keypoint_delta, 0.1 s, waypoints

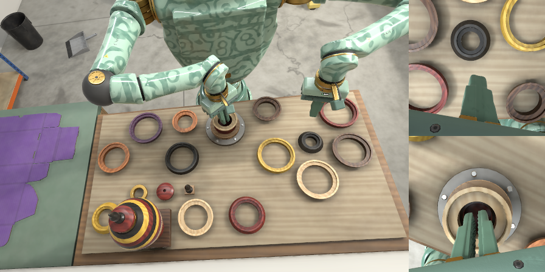R -11 740 414, 13 98 -16, -78 0 -62, 6. L 264 689 393, -2 99 -14, -98 1 21, 0. Base. Camera 1679, -10 90 43, 99 11 0

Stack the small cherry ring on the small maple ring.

R500500501504500501497499495 L500500500495499501504499499 B500500500
